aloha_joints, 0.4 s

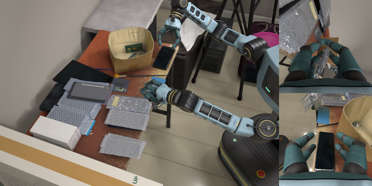R joints -5 68 51 94 110 -96 41, 426 -474 95, 60 56 -57, 73 -67 12, 54, tips 18 -35 131, 19 35 131, -19 34 131, -19 -35 131. L joints 88 -13 -66 39 -87 32 -30, 647 -247 103, 45 -85 -28, 4 -30 95, 0, tips 19 4 132, 19 -7 133, -19 -7 133, -19 10 133. Torso joints 367. Camera 990 575 1127, -23 -61 -76, -91 41 -5
[1.530, -0.221, -1.156, 0.689, -1.511, 0.559, -0.532, 0.00, 0.019, 0.004, 0.132, 0.019, -0.007, 0.133, -0.019, -0.007, 0.133, -0.019, 0.010, 0.133, -0.095, 1.195, 0.896, 1.637, 1.914, -1.671, 0.724, 0.49, 0.018, -0.035, 0.131, 0.019, 0.035, 0.131, -0.019, 0.034, 0.131, -0.019, -0.035, 0.131, 0.367]

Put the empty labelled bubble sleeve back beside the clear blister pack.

[1.576, -0.207, -1.146, 0.654, -1.494, 0.631, -0.499, 0.00, 0.019, -0.010, 0.125, 0.019, 0.015, 0.121, -0.019, 0.015, 0.121, -0.019, -0.012, 0.122, -0.072, 1.061, 0.912, 1.904, 1.860, -1.532, 0.595, 0.50, 0.018, -0.036, 0.131, 0.019, 0.036, 0.131, -0.019, 0.035, 0.131, -0.019, -0.036, 0.131, 0.367]
